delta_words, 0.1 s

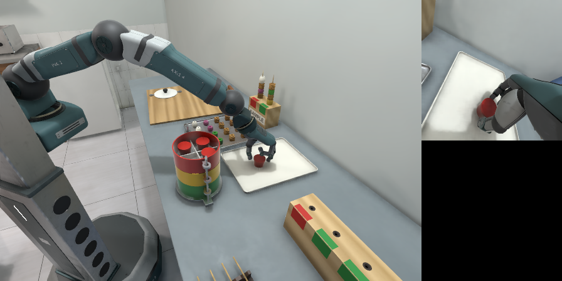R 158 496 584, -5 100 3, 99 5 -15, 30, tips 15 16 124, 15 78 125, 6 43 74. Base. Camera 1382, -1 58 81, 100 2 0

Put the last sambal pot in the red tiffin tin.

R right 0 tipaway 0 close 7t500505500i500495500m500500500 B500500500
